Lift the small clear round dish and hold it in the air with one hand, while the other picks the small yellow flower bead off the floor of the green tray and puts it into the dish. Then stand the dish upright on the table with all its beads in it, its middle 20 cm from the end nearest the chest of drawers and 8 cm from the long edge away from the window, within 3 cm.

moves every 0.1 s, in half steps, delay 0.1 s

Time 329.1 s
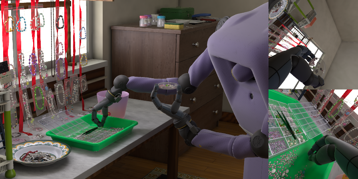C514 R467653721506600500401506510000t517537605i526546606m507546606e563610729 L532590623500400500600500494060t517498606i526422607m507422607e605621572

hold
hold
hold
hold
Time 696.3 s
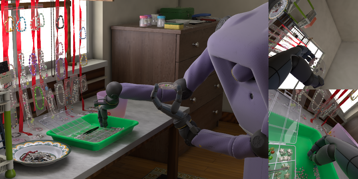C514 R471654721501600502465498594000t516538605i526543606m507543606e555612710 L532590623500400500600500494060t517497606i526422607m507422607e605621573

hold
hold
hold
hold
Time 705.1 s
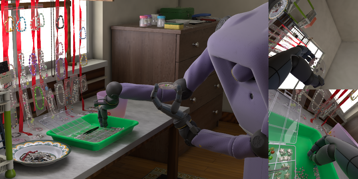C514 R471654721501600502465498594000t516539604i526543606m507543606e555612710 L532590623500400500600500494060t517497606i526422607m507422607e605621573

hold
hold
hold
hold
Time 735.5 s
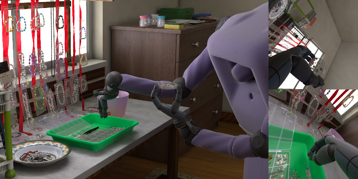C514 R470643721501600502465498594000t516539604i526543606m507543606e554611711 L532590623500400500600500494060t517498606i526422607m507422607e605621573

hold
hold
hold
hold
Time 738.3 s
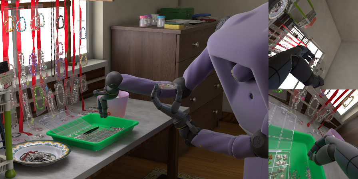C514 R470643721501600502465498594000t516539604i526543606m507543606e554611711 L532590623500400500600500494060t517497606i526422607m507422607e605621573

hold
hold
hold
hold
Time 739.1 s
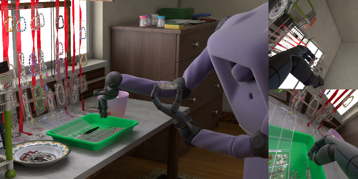C514 R470643721501600502465498594000t516539604i526543606m507543606e554611711 L532590623500400500600500494060t517497606i526422607m507422607e605621573

hold
hold
hold
hold
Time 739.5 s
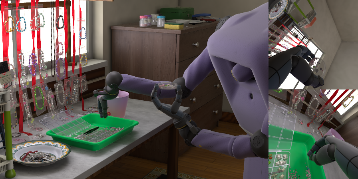C514 R470643721501600502465498594000t516539604i526543606m507543606e554611711 L532590623500400500600500494060t517497606i526422607m507422607e605621573

hold
hold
hold
hold
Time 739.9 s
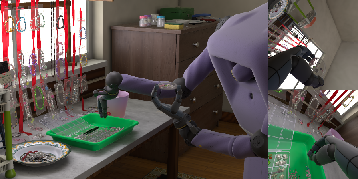C514 R470643721501600502465498594000t516539604i526543606m507543606e554611711 L532590623500400500600500494060t517497606i526422607m507422607e605621573

hold
hold
hold
hold
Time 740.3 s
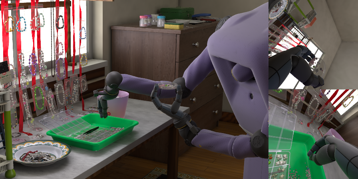C514 R470643721501600502465498594000t516539604i526543606m507543606e554611711 L532590623500400500600500494060t517497606i526422607m507422607e605621573

hold
hold
hold
hold
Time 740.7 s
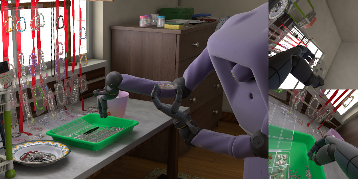C514 R470643721501600502465498594000t516539604i526543606m507543606e554611711 L532590623500400500600500494060t517497606i526422607m507422607e605621573

hold
hold
hold
hold
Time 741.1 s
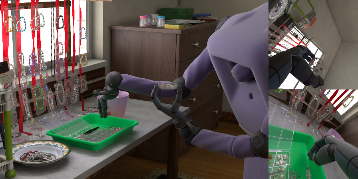C514 R470643721501600502465498594000t516539604i526543606m507543606e554611711 L532590623500400500600500494060t517497606i526422607m507422607e605621573

hold
hold
R503474498501498502500
R506448495501492502500
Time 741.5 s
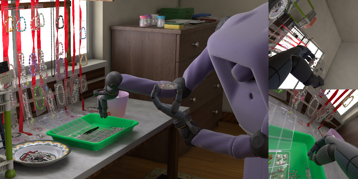C514 R471643721501600502465498594000t516539604i526543606m507543606e554611711 L532590623500400500600500494060t517497606i526422607m507422607e605621573

R512424489500484503500
R517416482500476503500
R520428477500468500500e504494525
R521448474500464500500
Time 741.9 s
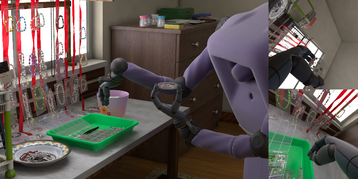C514 R473626718499600502452497588000t516539604i526543606m507543606e555610714 L532590623500400500600500494060t517497606i526422607m507422607e605621573

R522460473500462500500
R523462470500462500500
R523462470500462500500
R521462471500462500500
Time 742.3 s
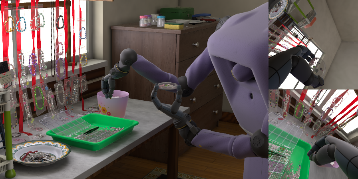C514 R477619713498600502432497573000t516539604i526543606m507543606e558611719 L532590623500400500600500494060t517497606i526422607m507422607e605620573

R522462473500462500500
R524462472499462498500
R524462472499462498500
R524462469500462500500
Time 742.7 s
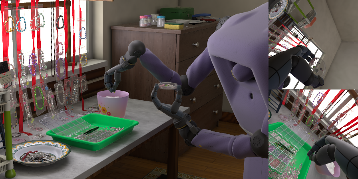C514 R482609706498600501412498548000t516539604i526543606m507543606e559610723 L532590623500400500600500494060t517497606i526422607m507422607e605620573

R528464464500462500500
R530464460500462500500
R533466455498462501500
R535466451498460501500
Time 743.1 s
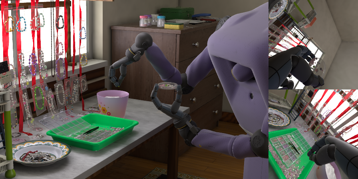C514 R487602699498600501402498522000t516539604i526543606m507543606e559609725 L532590623500400500600500494060t517497606i526422607m507422607e605620573

R536468448500462500500
R536468448500462500500e479486499
R536468448500462500500e477476513
R537468449499462498500e473466523
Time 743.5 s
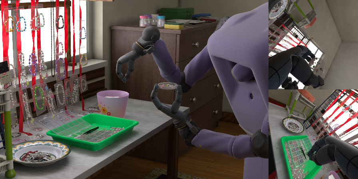C514 R495594687497600500400497493000t516539604i526543606m507543606e556608724 L532590623500400500600500494060t517497606i526422607m507422607e605621573

R537466449499462498500e469460526
R537468449500462500500e468458524
R538468448500462500500e469454521
R537468446499462498500e468452517
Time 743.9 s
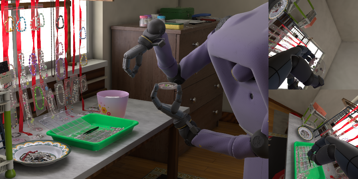C514 R502587676497600500406497465000t516539604i526543606m507543606e551600730 L532590623500400500600500494060t517497606i526422607m507422607e605621573

R536468448499462498500e467452513
R536468448497462500500e466452508
R537468449497462500500e465452504
R537468449499462498500e466450498
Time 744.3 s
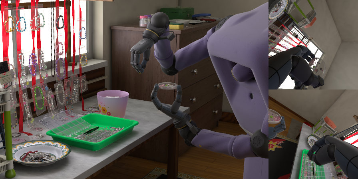C514 R509580665498600499420498440000t516539604i526543606m507543606e544589733 L532590623500400500600500494060t517497606i526422607m507422607e605621573

R536468448500462500500e466456485
R536470448500462500500e467470470
R535476443499462498500e469472466
R537482439499462498500e470476460
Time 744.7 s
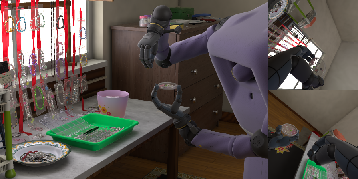C514 R516574655498600499438498422000t516539604i526543606m507543606e537580731 L532590623500400500600500494060t517497606i526422607m507422607e605621573

R537488434498462501500e473488448
R535498428498462501500
R536502425497462500500
R536504425499462498500
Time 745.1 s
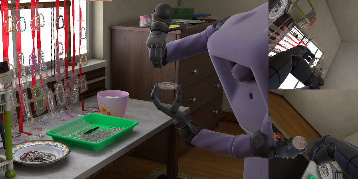C514 R523572641499600498462498407000t516539604i526543606m507543606e531577720 L532590623500400500600500494060t517497606i526422607m507422607e605620573

R532506430500464500500
R530510437498470501500
R524522452498478501500
R516532468500488500500
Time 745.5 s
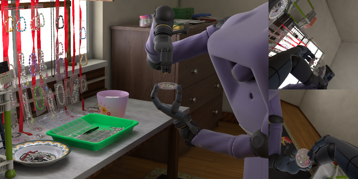C514 R531574624499600497490497401000t516539604i526543606m507543606e528578706 L532590623500400500600500494060t517497606i526422607m507422607e605620573

R508524484
R504508495
hold
hold
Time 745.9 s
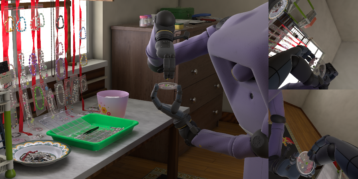C514 R532577621500600498493498400000t516539604i526543606m507543606e529581703 L532590623500400500600500494060t517497606i526422607m507422607e605620573

hold
hold
R501502502
hold
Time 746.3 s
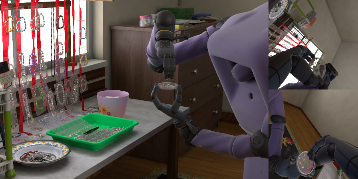C514 R532577621500600498493498400000t516539604i526543606m507543606e529581703 L532590623500400500600500494060t517497606i526422607m507422607e605620573

R503502500
hold
hold
hold
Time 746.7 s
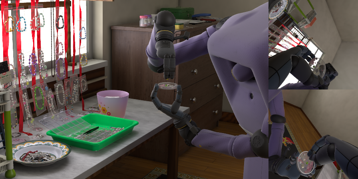C514 R532578622500600498493498400000t516539604i526543606m507543606e529581703 L532590623500400500600500494060t517497606i526422607m507422607e605620573

hold
hold
hold
hold
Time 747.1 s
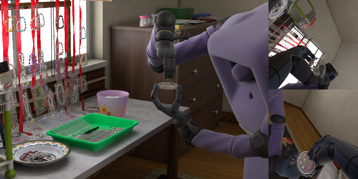C514 R532578622500600498493498400000t516539604i526543606m507543606e529581703 L532590623500400500600500494060t517497606i526422607m507422607e605620573

hold
hold
hold
hold
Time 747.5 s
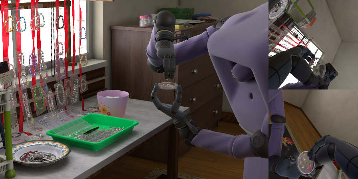C514 R532578622500600498493498400000t516539604i526543606m507543606e529581703 L532590623500400500600500494060t517497606i526422607m507422607e605620573

hold
hold
hold
hold
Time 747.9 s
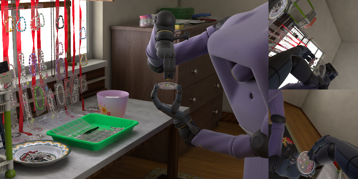C514 R532578622500600498493498400000t516539604i526543606m507543606e529581703 L532590623500400500600500494060t517497606i526422607m507422607e605620573

hold
hold
hold
hold
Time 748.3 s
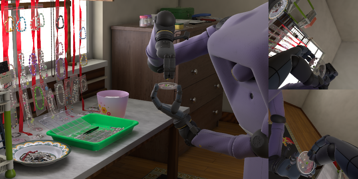C514 R532578622500600498493498400000t516539604i526543606m507543606e529581703 L532590623500400500600500494060t517497606i526422607m507422607e605620573

hold
hold
hold
hold
